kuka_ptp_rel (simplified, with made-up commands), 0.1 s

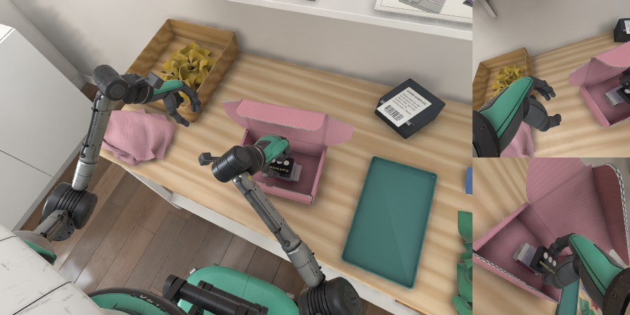R joints 40 15 -46 109 -6 -105 34, 503 -83 95, 0 -34 -94, 100 0 0, 44, tips 13 18 124, 23 77 126, 6 78 125, -10 43 56, -22 42 51. L joints 43 28 -16 107 44 -97 36, 541 163 188, -16 -34 -93, -99 1 17, 40, tips 15 -20 124, 23 -74 125, 6 -74 125, -10 -40 66, -22 -39 60. Torso joints 232. Base. Camera 214 -214 776, 36 32 -88, 34 -92 -19

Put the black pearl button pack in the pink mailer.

R: PTP_REL {A1 -0.49, A2 -0.04, A3 -0.24, A4 -1.50, A5 -0.39, A6 1.75, A7 0.45}
R: GRIP(29.4)
L: GRIP(39.3)
